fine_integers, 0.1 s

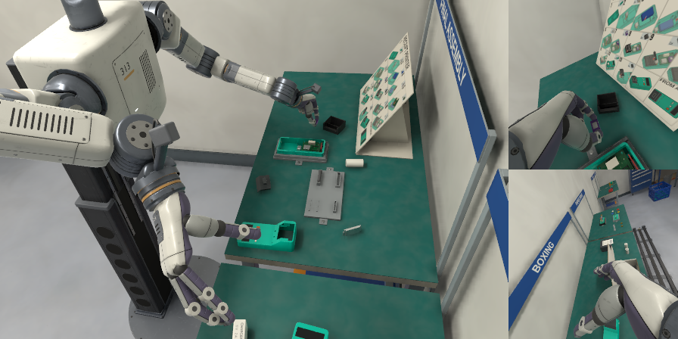R 491 -461 503, 83 4 -56, -11 -97 -23, 96, tips 15 -12 123, 21 106 124, 4 106 125, -13 107 122, -28 104 102. L 488 454 86, 34 -4 -94, -12 -99 0, 10, tips 15 -29 124, 15 -64 125, 7 -45 63, -11 -43 56, -22 -42 51. Camera 618 -739 961, -23 70 -68, 97 22 -9
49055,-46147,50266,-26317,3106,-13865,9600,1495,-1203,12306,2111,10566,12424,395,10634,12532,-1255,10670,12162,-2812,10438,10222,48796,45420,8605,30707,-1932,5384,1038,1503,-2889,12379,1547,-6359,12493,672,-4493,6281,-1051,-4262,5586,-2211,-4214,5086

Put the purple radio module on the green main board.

49049,-46154,50262,-26309,3097,-13866,9600,1492,-1200,12307,2112,10562,12425,393,10631,12533,-1256,10666,12164,-2812,10435,10223,49453,40121,7705,30873,-863,5411,0,1548,-3626,12212,1643,-5638,12311,671,-4499,6279,-1072,-4287,5556,-2173,-4211,5082
